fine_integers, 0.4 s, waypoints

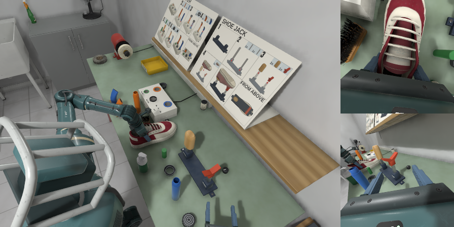R 476 -151 961, 56 82 -13, 82 -57 0, 78. L 380 369 856, 33 -1 -94, 0 -100 1, 74. Base. Camera 188 -309 1749, 31 62 -72, 90 -44 0
47631,-15146,96091,-17612,-9207,-15427,7839,37962,36947,85609,30899,41,5198,7448,0,0,0

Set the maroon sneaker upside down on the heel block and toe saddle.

47646,-15135,96153,-17564,-9345,-15508,7762,37962,36947,87609,30891,202,5414,6487,15,26,1
